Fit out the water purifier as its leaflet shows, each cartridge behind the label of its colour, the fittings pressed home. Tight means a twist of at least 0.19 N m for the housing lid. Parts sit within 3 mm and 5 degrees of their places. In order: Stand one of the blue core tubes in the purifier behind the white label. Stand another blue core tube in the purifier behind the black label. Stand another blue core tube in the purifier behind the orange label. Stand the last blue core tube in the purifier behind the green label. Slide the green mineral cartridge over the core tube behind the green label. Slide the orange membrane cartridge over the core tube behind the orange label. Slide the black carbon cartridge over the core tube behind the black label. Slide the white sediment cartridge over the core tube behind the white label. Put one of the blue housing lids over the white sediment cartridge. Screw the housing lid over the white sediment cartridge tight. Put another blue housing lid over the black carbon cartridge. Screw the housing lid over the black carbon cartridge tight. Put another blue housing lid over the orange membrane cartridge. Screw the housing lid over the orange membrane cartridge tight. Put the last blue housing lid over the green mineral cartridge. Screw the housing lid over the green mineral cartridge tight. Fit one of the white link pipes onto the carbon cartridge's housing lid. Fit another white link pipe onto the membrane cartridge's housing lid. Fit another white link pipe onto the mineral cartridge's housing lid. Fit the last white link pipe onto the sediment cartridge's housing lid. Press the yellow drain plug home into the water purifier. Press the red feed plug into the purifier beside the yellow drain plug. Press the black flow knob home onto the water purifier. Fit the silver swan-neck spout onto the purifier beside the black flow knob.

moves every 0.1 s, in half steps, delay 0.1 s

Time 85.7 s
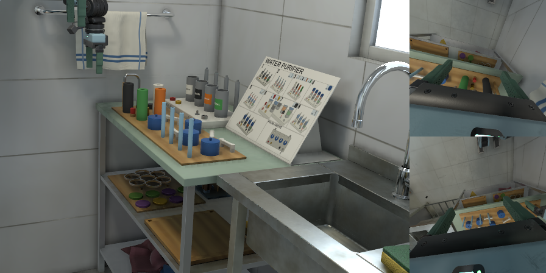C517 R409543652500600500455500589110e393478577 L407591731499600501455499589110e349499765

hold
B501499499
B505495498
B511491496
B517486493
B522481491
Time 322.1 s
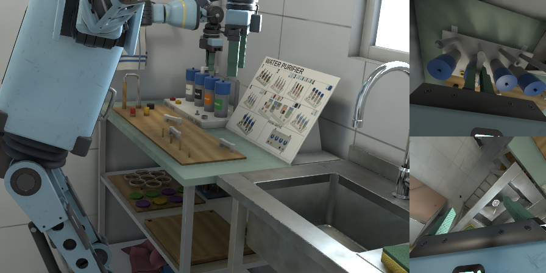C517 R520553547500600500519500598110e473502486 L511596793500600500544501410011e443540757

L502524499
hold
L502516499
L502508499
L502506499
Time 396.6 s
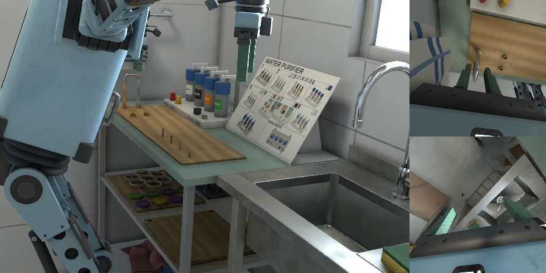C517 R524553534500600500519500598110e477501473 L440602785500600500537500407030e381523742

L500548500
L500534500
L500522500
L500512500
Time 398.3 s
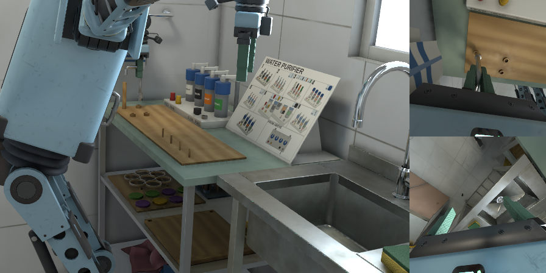C517 R524553534500600500519500598110e477501473 L444601783500600500537500407011e381523742

L585440442
L598454431500496500500
L602466429
L604474429498496501500
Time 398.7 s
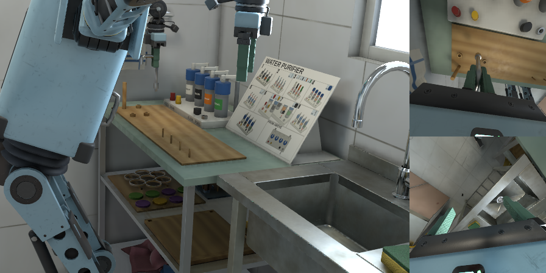C517 R524553534500600500519500598110e477501473 L464590768501600501539500408011e389526746

L604478429498496501500
L605482426500496500500
L607484425500496500500
L607494425
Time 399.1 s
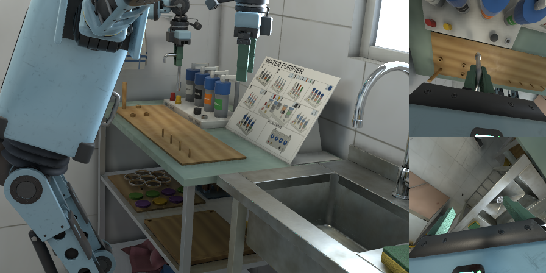C517 R524553534500600500519500598110e477501473 L486586752500600500542500409011e409534750

L602506429500498500500e607528502
L587526441500498500500e588524496
L567540455499498498500
L535548474
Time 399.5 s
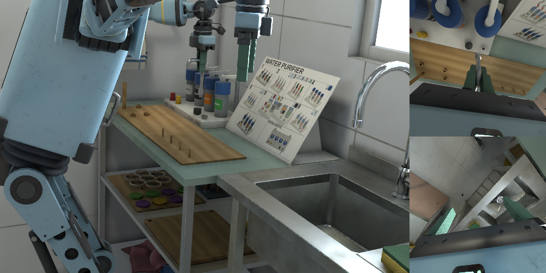C517 R524553534500600500519500598110e477502473 L505590738500600500544500410011e428540749

L514546491
L502534499
L500520500
hold
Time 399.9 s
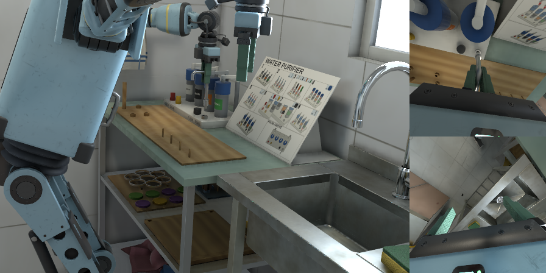C517 R524553534500600500519500598110e477502473 L507598737500600500544500410011e430543749

hold
hold
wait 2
L499512498
L497526499500498500500
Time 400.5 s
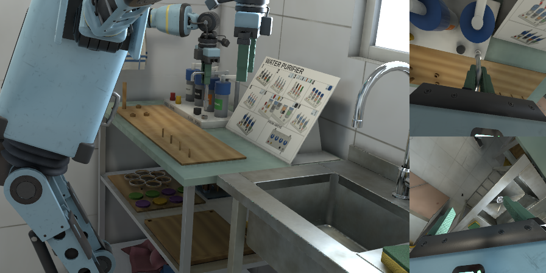C517 R524553534500600500519500598110e477502473 L507599737500600500544500410011e430543749

L497532499
L500530500
L500524500
L500518500
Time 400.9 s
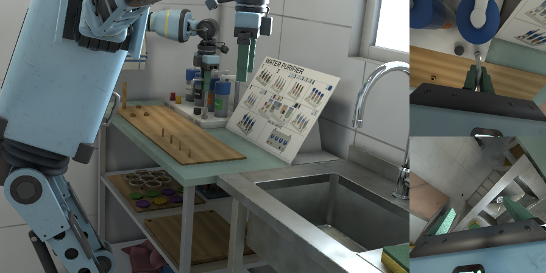C517 R524553534500600500519500598110e477502473 L506605737500600500545500410011e430545748

L500512500
L500508500
hold
hold
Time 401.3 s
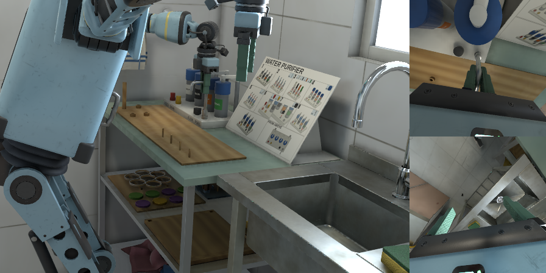C517 R524553534500600500519500598110e477502473 L506607737500600500545500410011e430545748

L501512502
L501516502
L500520500
L500524500
L503522501
